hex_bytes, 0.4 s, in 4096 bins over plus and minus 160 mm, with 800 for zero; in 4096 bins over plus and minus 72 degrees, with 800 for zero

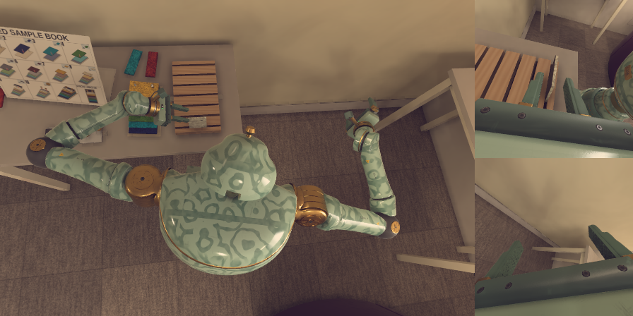R 582 897 451, 30 53 80, 34 -84 42, 110. L -110 947 430, 82 57 8, 10 0 -100, 34. Base. Camera 1102, 10 96 26, 100 -10 0

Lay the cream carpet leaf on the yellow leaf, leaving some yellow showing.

8008008008008008000007527D5984800800800B00800800800
